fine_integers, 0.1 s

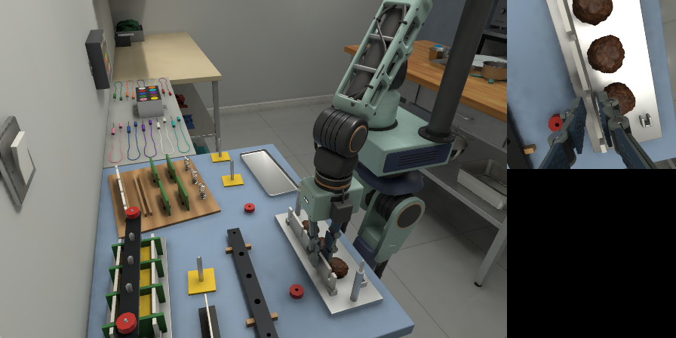R 331 322 63, 0 -1 -100, -100 -1 0, 18. Base. Camera 615 760 586, -25 -81 -53, -96 30 1
33134,32180,6331,22264,-22087,79,1801,0,0,0

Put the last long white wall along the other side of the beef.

33101,32173,6329,22262,-22109,86,1800,-7,5,0
